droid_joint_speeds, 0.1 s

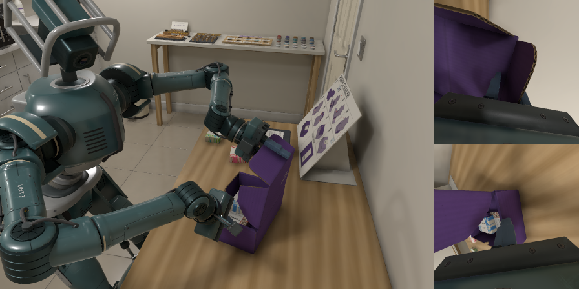R joints 88 45 -94 102 -85 46 -115, 516 -78 85, 27 58 -77, -11 -78 -62, 0. L joints 97 31 -95 106 -155 66 -5, 613 57 228, 93 -15 -34, 34 -4 94, 25. Torso joints 311. Base. Camera 688 -717 706, -27 82 -50, 95 32 1

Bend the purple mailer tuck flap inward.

[0.00, 0.00, 0.00, 0.00, 0.00, 0.00, 0.00, 1.00, 0.35, 0.03, 0.21, 0.05, 1.27, 0.27, -0.53, 0.41, 0.000, 0.000, 0.000, 0.00]
